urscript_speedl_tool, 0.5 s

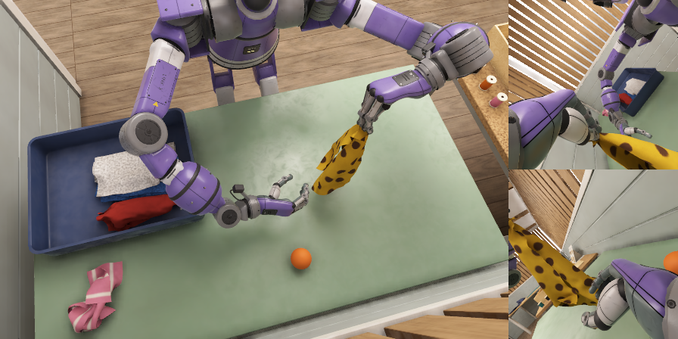R 127 915 321, 57 25 78, 81 0 -58, 34, tips 15 22 124, 21 71 125, 4 71 125, -13 72 122. L 247 649 370, -29 87 -40, 93 35 8, 0, tips 14 -44 124, 23 -51 126, 3 -48 126, -12 -47 121. Base. Camera 1040, 1 93 37, 100 -1 0

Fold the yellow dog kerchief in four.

speedl(in_tool([0.000, 0.000, 0.002, -0.02, 0.03, 0.05]), a=5) # right
rq_move(164) # right
set_thumb([0.000, 0.000, 0.000]) # right
set_index([0.000, 0.000, 0.000]) # right
set_middle([0.000, 0.000, 0.000]) # right
set_ring([0.000, 0.000, 0.000]) # right
speedl(in_tool([0.000, 0.000, 0.000, 0.00, 0.00, 0.00]), a=5) # left
rq_move(255) # left
set_thumb([0.000, 0.000, 0.000]) # left
set_index([0.000, 0.000, 0.000]) # left
set_middle([0.000, 0.000, 0.000]) # left
set_ring([0.000, 0.000, 0.000]) # left
set_base([0.000, 0.000, 0.000])
